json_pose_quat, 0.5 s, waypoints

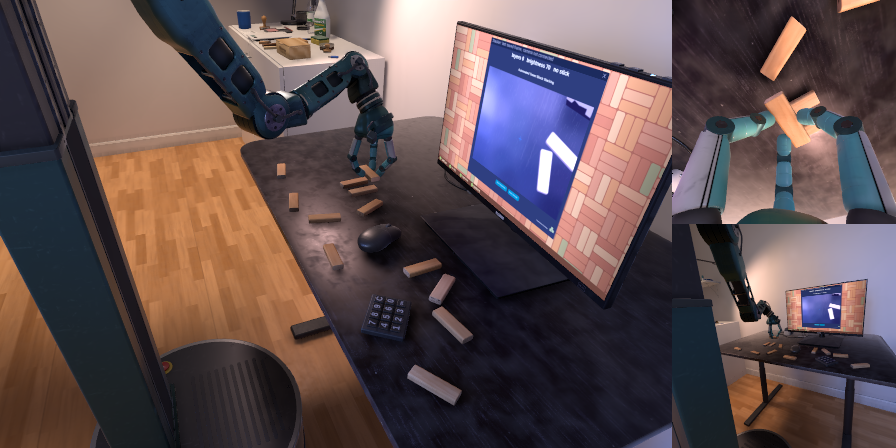R 527 123 810, 0 -1 -100, -51 86 0, 29, tips 0 -21 151, 22 13 152, -18 10 151. Base. Camera 82 -748 1282, 31 78 -55, 93 -37 0
{"arm": {"position": [0.527, 0.123, 0.810], "rotation": [0.002, 0.264, -0.964, 0.003], "gripper": 0.029, "thumb": [0.000, -0.021, 0.151], "index": [0.022, 0.013, 0.152], "middle": [-0.018, 0.010, 0.151]}, "base": [0.000, 0.000, 0.000]}

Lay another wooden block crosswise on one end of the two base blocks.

{"arm": {"position": [0.538, 0.162, 0.795], "rotation": [-0.001, 0.285, -0.959, -0.001], "gripper": 0.014, "thumb": [0.000, -0.019, 0.150], "index": [0.015, 0.008, 0.149], "middle": [-0.015, 0.009, 0.149]}}
